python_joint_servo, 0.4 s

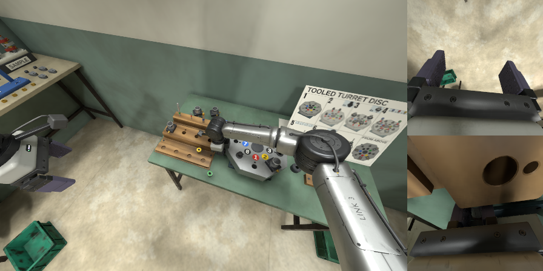R joints 83 17 -105 80 85 -85 -6, 555 -87 21, -7 -20 -98, 94 -33 0, 21. L joints 93 82 -70 129 107 -96 -8, 361 358 296, 11 -18 -98, -84 -54 0, 94. Torso joints 293. Base. Head 0 55. Camera 232 0 625, 57 0 -82, 0 -100 0
right.servo_j([1.446, 0.299, -1.830, 1.388, 1.477, -1.475, -0.109])
right.gripper.move(0.021)
left.servo_j([1.629, 1.439, -1.226, 2.254, 1.871, -1.669, -0.136])
left.gripper.move(0.094)
torso.move(0.293)
base.move(0.000, 0.000, 0.000)
head.move(-0.002, 0.968)

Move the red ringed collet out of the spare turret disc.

right.servo_j([1.461, 0.300, -1.847, 1.524, 1.482, -1.477, 0.023])
right.gripper.move(0.000)
left.servo_j([1.627, 1.440, -1.228, 2.255, 1.868, -1.666, -0.137])
torso.move(0.294)
head.move(-0.004, 0.969)
